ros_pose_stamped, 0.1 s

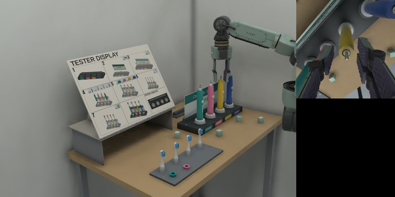R 663 -223 1051, 0 0 -100, -71 -71 0, 36. Base. Camera -83 1053 1442, 66 -69 -31, -73 -68 -4
pose: {position: {x: 0.6631, y: -0.2235, z: 1.0507}, orientation: {x: 0.924, y: -0.382, z: 0.000, w: 0.000}}
gripper: {position: 0.0360}
base: {forward: 0.0000, left: 0.0000, turn_left: 0.000}

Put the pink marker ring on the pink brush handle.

pose: {position: {x: 0.6617, y: -0.2234, z: 1.0557}, orientation: {x: 0.924, y: -0.382, z: 0.000, w: 0.000}}
